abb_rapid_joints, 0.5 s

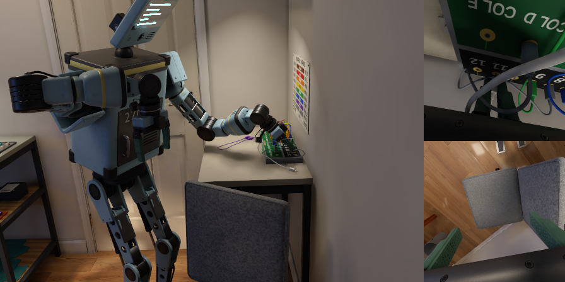R joints 131 58 -110 122 -75 86 -119, 377 -264 247, 0 0 -100, 1 100 0, 110. L joints 33 25 -5 97 3 -80 34, 565 429 57, 59 33 -74, -49 87 0, 11. Torso joints 498. Base. Camera 1125 -1091 637, -51 80 -32, 85 52 -6
T_ROB_R: MoveAbsJ [131.0,57.8,-110.3,122.0,-75.0,85.9,-118.6], vmax, fine, tool0;
T_ROB_R: g_MoveTo 110.0;
T_ROB_L: MoveAbsJ [32.5,25.0,-5.3,97.4,3.1,-80.0,34.4], vmax, fine, tool0;
T_ROB_L: g_MoveTo 10.7;
Set_torso [498.4];
Set_base [0.0,0.0,0.0];

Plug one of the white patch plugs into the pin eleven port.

T_ROB_R: MoveAbsJ [131.0,57.5,-110.2,121.7,-74.9,86.0,-118.5], vmax, fine, tool0;
T_ROB_L: MoveAbsJ [32.2,24.6,-5.4,94.8,3.3,-78.3,34.2], vmax, fine, tool0;
T_ROB_L: g_MoveTo 0.0;
